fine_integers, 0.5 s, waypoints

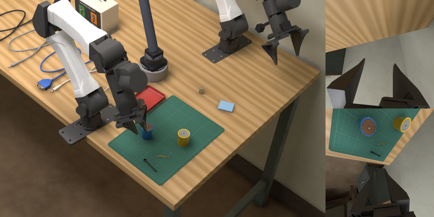R 257 -262 119, 53 0 -85, 57 75 35, 24. L 303 303 122, 70 -7 -71, 31 93 21, 75. Camera 1034 -907 1256, -51 47 -72, 65 76 5
25696,-26235,11929,9292,24384,2637,2401,30345,30300,12206,4732,23193,993,7500

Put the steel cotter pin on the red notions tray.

20982,-19608,10706,-255,24057,1004,1415,30344,30302,12205,4732,23193,994,7500
